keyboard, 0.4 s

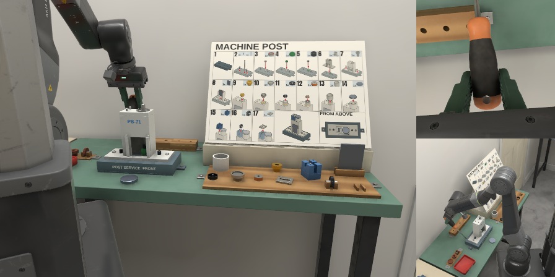R -237 164 940, 5 93 38, -99 0 13, 32. Camera 303, 0 28 96, 100 1 0

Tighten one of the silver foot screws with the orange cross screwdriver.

> a5 r25 s33 k7 j1 x9
